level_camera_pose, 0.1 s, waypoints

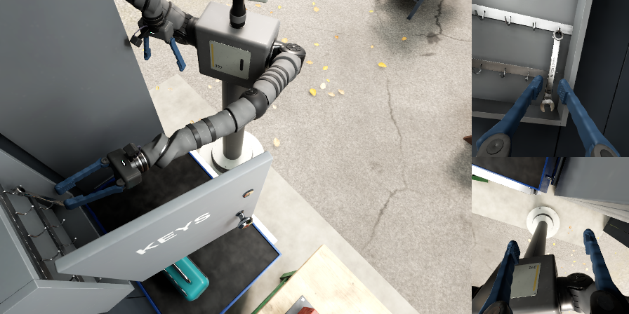R -229 747 743, 0 100 0, -94 0 35, 124. L -368 624 197, -74 -27 -62, -64 -1 77, 30. Camera 1093, 3 90 44, 100 -4 0
R443687436500600500406500535124 L408656299426473438436499577030

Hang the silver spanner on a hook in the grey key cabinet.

L408656299425473439437500577030
